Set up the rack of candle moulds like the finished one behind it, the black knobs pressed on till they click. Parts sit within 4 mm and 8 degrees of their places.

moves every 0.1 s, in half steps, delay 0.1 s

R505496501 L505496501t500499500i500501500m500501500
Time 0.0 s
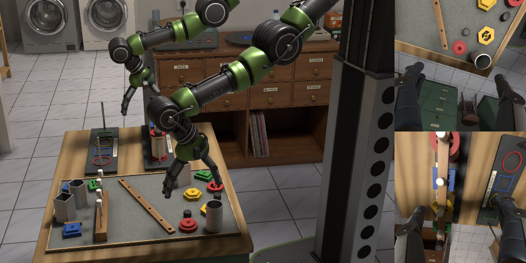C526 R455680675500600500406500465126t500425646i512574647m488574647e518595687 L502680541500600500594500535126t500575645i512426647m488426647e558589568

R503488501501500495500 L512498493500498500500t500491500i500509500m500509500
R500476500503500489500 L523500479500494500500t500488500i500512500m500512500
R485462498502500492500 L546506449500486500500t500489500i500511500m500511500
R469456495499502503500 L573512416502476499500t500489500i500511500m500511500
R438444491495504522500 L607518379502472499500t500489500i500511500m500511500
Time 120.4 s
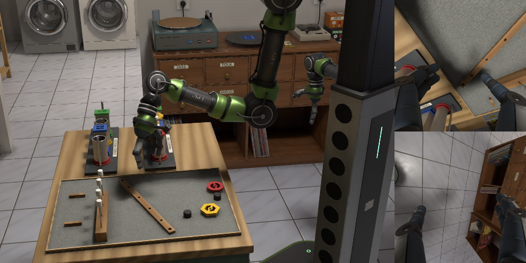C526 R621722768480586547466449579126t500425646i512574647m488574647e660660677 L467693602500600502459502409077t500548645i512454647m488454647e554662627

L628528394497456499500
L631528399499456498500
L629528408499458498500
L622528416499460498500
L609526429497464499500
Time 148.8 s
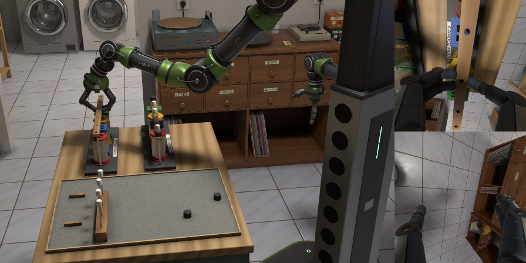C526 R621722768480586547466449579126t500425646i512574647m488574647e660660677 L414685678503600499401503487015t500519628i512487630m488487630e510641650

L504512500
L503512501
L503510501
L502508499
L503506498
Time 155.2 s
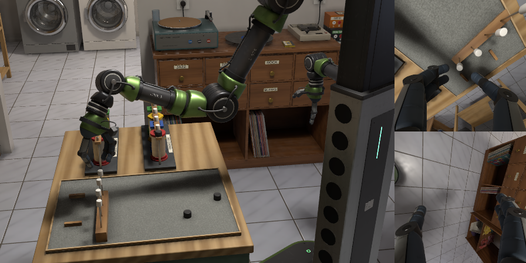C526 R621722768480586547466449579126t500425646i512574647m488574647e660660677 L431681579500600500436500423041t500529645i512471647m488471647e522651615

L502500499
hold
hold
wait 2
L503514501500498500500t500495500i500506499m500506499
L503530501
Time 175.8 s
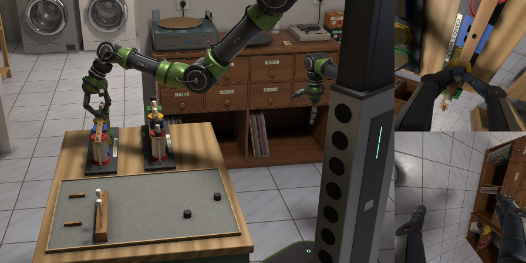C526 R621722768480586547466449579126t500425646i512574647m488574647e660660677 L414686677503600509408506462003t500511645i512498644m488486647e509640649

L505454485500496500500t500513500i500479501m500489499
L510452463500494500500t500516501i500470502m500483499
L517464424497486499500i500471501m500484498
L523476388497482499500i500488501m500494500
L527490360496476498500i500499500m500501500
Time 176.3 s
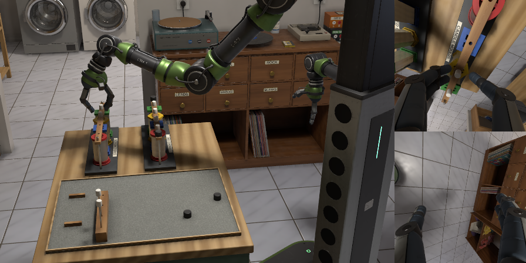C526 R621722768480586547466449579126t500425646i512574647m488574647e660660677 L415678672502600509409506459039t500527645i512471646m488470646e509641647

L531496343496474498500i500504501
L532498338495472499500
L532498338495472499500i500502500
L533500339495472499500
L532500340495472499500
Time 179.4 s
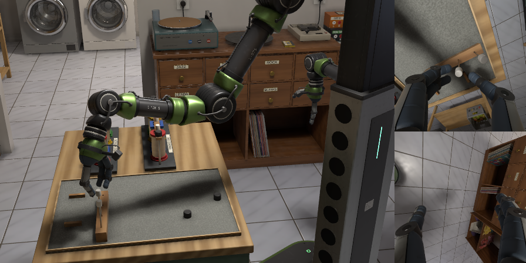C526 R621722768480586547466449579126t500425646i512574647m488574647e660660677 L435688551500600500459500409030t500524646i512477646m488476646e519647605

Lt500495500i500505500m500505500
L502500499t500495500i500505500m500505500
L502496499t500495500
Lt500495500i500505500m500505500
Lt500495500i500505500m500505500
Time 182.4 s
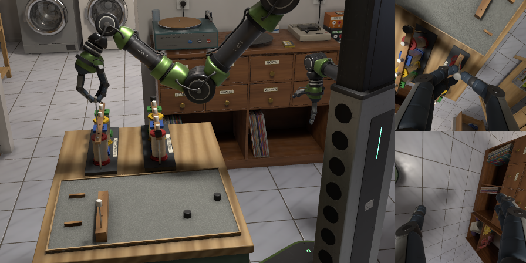C526 R621722768480586547466449579126t500425646i512574647m488574647e660660677 L421651632502600500414501449003t500509644i512489646m488489646e507642634

L489486582503518501500
L492496564501514502500
L495506543500510500500
L497510525
hold
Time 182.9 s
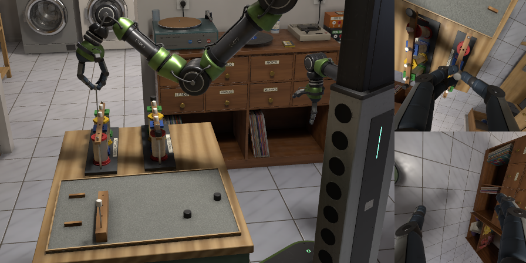C526 R621722768480586547466449579126t500425646i512574647m488574647e660660677 L418648650502600500408502461003t500509644i512489646m488489646e504639641

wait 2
L504498500
hold
Lt500491496i500511495
hold
L501502506
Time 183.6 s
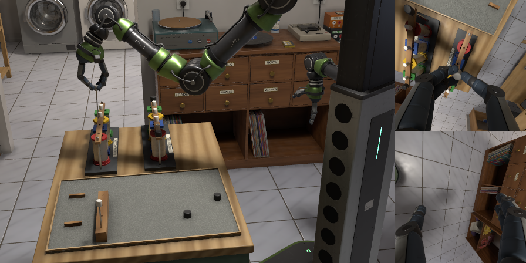C526 R621722768480586547466449579126t500425646i512574647m488574647e660660677 L418650651502600500408502462003t500509644i512489646m488489646e505639642

L499510517
L497518530
L494524541
L494528541
L497528534
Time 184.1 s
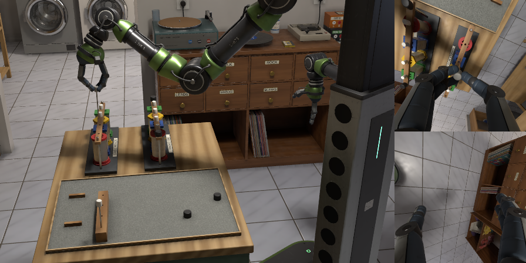C526 R621722768480586547466449579126t500425646i512574647m488574647e660660677 L417653655502600500408502462003t500509644i512489646m488489646e505639643

L499526522
L502522511
L502518503
L503514501501500502500
L502512499
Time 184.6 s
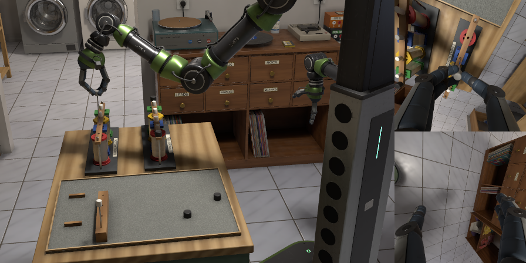C526 R621722768480586547466449579126t500425646i512574647m488574647e660660677 L416659660502600500408502462003t500509644i512489646m488489646e506639645

L502512499
L503510498
L504508500
hold
hold
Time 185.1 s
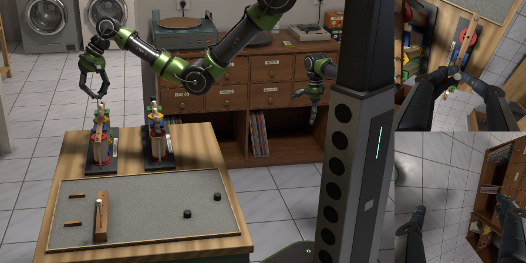C526 R621722768480586547466449579126t500425646i512574647m488574647e660660677 L416661660502600500408502462003t500509644i512489646m488489646e507640645

hold
L502514499502500499500
L501530497
L501554497502500496500
L500566496
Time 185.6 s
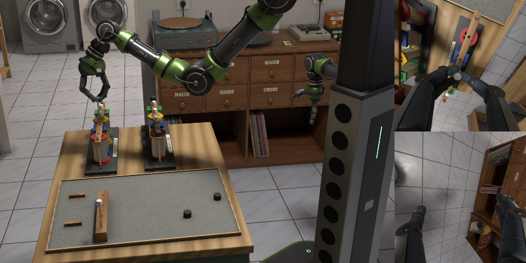C526 R621722768480586547466449579126t500425646i512574647m488574647e660660677 L416665660502600501408503462003t500509644i512489646m488489646e508641644

L499572498502500496500
L501572497
L502564499
L503556498
L502540499
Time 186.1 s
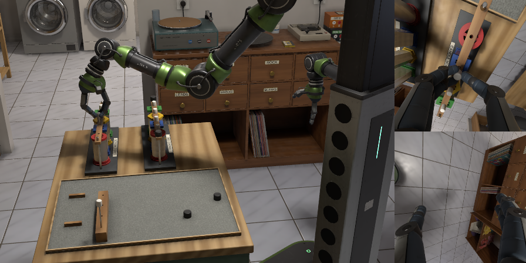C526 R621722768480586547466449579126t500425646i512574647m488574647e660660677 L415680660505600502408505462003t500509644i512489646m488489646e510643643

L502528499
L503516501
L503508501
hold
hold
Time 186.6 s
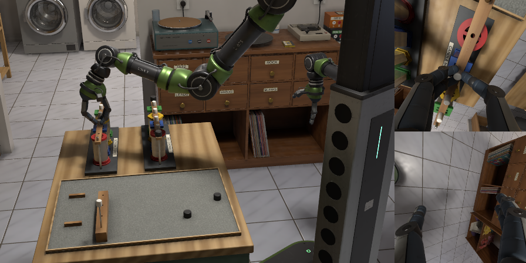C526 R621722768480586547466449579126t500425646i512574647m488574647e660660677 L415686660505600502408505462003t500509644i512489646m488489646e511644643

hold
L503500498t500493498i500509497m500507498
Lt500498499i500503499m500502499
Lt500501500i500499500m500499500
L503494501t500502500i500498500m500497500
L503480501t500503500i500497500m500496500
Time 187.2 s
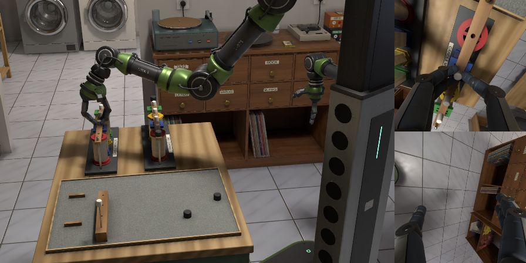C526 R621722768480586547466449579126t500425646i512574647m488574647e660660677 L415686660504600502408505462005t500510645i512488646m488489646e511644643

L503464498t500504500i500496500m500496500
L506452480500496500500t500514500i500487500m500487500
L511452453500492500500t500516500i500485500m500486500
L519464411500484500500i500488500
L526480374498478501500t500507500i500494500
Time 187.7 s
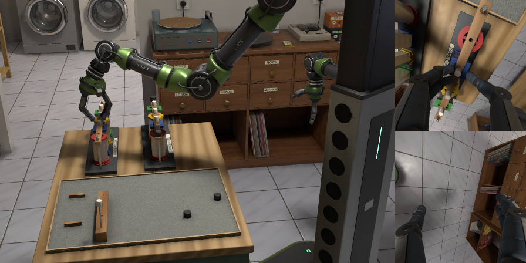C526 R621722768480586547466449579126t500425646i512574647m488574647e660660677 L416681658504600502408505461022t500519645i512480646m488481646e511644642

L533492346498474501500
L535498334498472501500
L537500330498470501500
L537500330497468502500
L537498330497468502500
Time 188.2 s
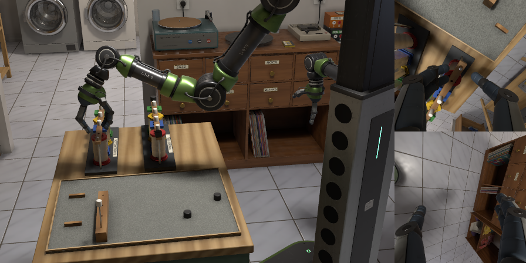C526 R621722768480586547466449579126t500425646i512574647m488574647e660660677 L421677630503600502416504446040t500529645i512472646m488472646e516648630

L537498330496470500500
L536498328497470499500
L536498328498470501500
L536500328498470501500
L535500331497470502500
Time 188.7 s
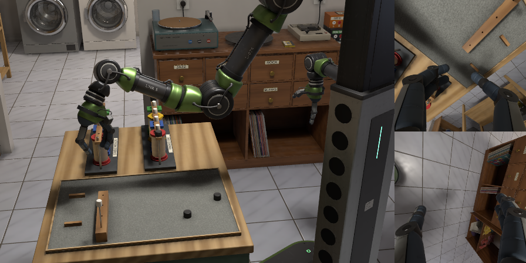C526 R621722768480586547466449579126t500425646i512574647m488574647e660660677 L428678589502600502432503426040t500529645i512472646m488472646e519650618

L536498335497470502500
L535498345497472502500
L531498362497474502500
L528502380498478501500
L522508405498482501500
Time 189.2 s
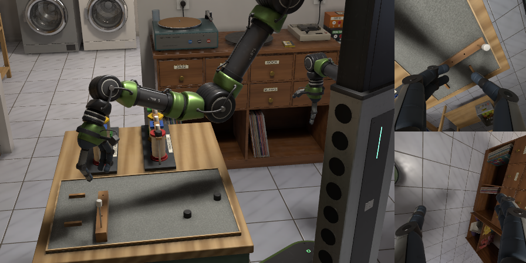C526 R621722768480586547466449579126t500425646i512574647m488574647e660660677 L435678554501600501450501414040t500529645i512472646m488472646e518646605

L518514426498488501500
L511516453498492501500
L507516473
L504510488
hold
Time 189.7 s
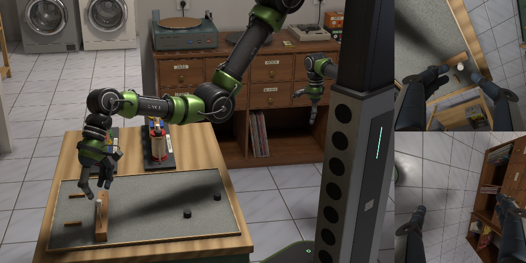C526 R621722768480586547466449579126t500425646i512574647m488574647e660660677 L437681539500600500458501409040t500529645i512472646m488472646e517643598

hold
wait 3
L502498503
hold
hold
hold
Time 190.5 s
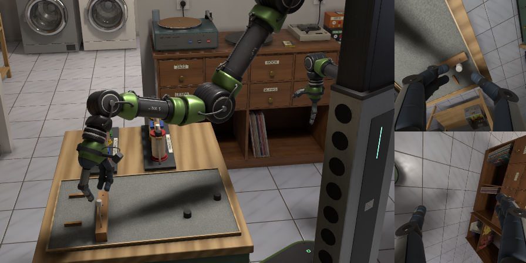C526 R621722768480586547466449579126t500425646i512574647m488574647e660660677 L437682538500600500458500409040t500529645i512472646m488472646e517644598

hold
L503516498t500496500i500505500m500504500
L503532498500498500500
L504544500t500496500
L503540501t500496500i500505500m500504500
L503528501t500496500i500505500m500504500
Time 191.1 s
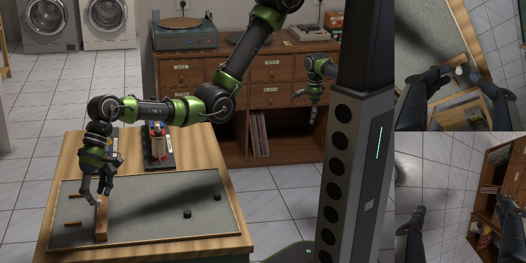C526 R621722768480586547466449579126t500425646i512574647m488574647e660660677 L438686538500600500459500409033t500526645i512476646m488475646e518644598

L503514501t500496500i500505500
Lt500496500i500505500m500504500
Lt500496500i500505500
L502496499t500496500i500505500m500504500
Lt500496500i500505500m500504500
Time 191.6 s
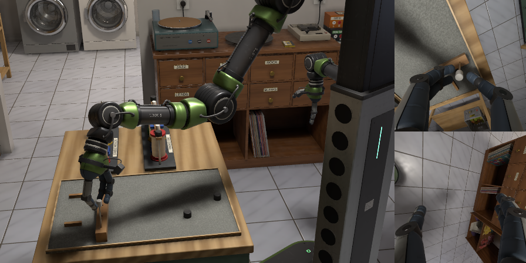C526 R621722768480586547466449579126t500425646i512574647m488574647e660660677 L438690538500600500459500409021t500520645i512483646m488480646e518644599

Lt500496500i500505500
Lt500496500i500505500m500504500
Lt500496500i500505500
Lt500496500i500505500m500504500
Lt500496500i500505500m500504500
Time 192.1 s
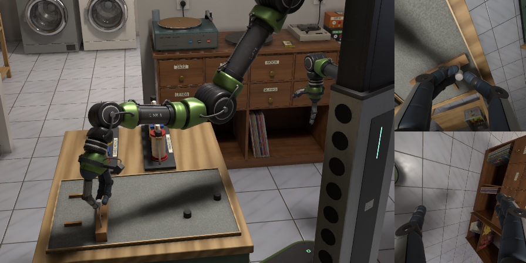C526 R621722768480586547466449579126t500425646i512574647m488574647e660660677 L438690538500600500459500409011t500515645i512489647m488485646e518644599

L503494501t500498500i500505500
L503480501t500498499i500502499m500501500
L501460502t500493497i500504497m500505498
L502432503500502500500t500488494i500507496m500508496
L499410510500504500500m500509496
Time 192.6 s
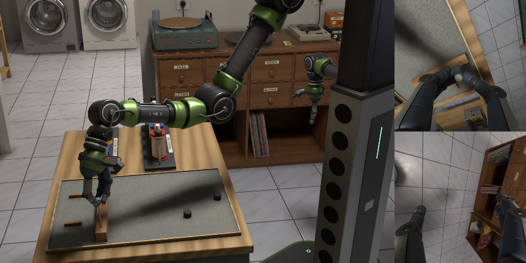C526 R621722768480586547466449579126t500425646i512574647m488574647e660660677 L438688538500600500459500409005t500512645i512493647m488487647e518644599

L496396535500510500500t500489495m500511496
L489394570500516500500t500491496i500503499m500512495
L482404609502526499500t500496498i500498501m500510496
L475420639502532499500t500495498i500499501m500512496
L471438656501536497500t500493497m500513495
